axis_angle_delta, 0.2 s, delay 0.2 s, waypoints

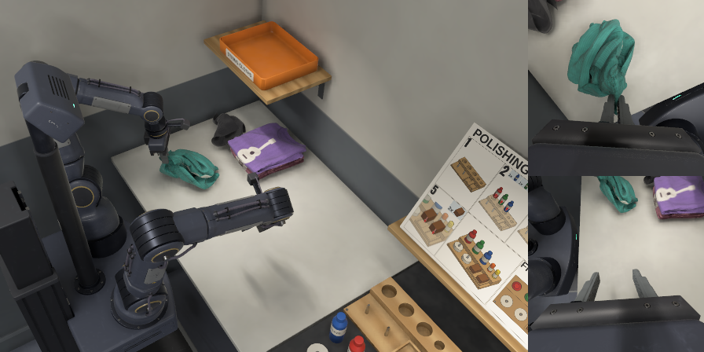R 385 -196 201, 0 57 -82, 100 0 0, 60. L 334 211 125, 11 2 -99, -58 -81 -8, 6. Base. Camera -161 -1042 1404, 40 57 -72, 83 -55 3

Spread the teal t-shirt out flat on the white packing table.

right position: 0.0 0.0 0.0
left position: 2.0 -2.5 6.0; rotation: -0.22 -0.65 0.72 10.8; gripper: 0.8
base: 0.0 0.0 0.0
